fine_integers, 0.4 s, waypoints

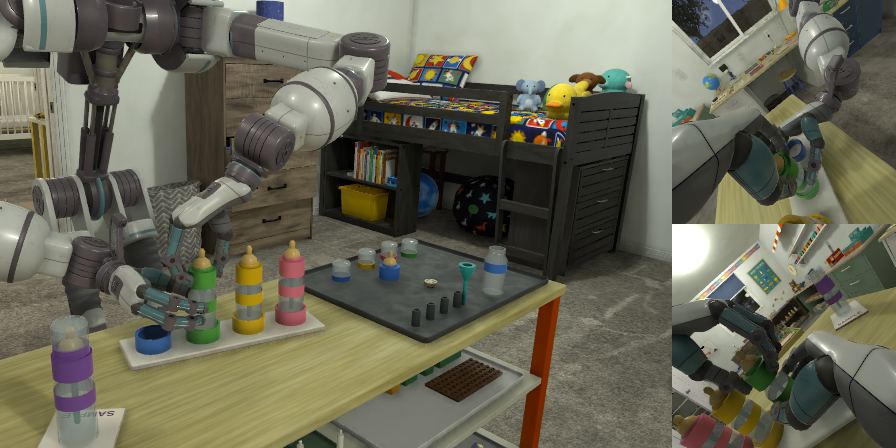R 591 -144 75, 64 73 -25, 75 -66 -1, 42, tips 22 27 153, 31 89 154, 6 90 154. L 590 -137 136, 1 0 -100, 17 98 0, 38, tips 22 -28 153, 30 -85 154, 6 -88 154. Base. Camera 1442 -705 509, -66 70 -27, 72 69 4
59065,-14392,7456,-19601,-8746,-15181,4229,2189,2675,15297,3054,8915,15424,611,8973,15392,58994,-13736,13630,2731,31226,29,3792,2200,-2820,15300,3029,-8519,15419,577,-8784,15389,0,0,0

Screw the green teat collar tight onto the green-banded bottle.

59035,-14478,7429,-19669,-8692,-15215,2750,2453,6183,14197,2976,6576,14751,645,7635,15017,59153,-13578,13381,12611,28813,45,2329,2488,-6322,14200,2983,-6196,14723,670,-7552,15018,-60,-28,-7
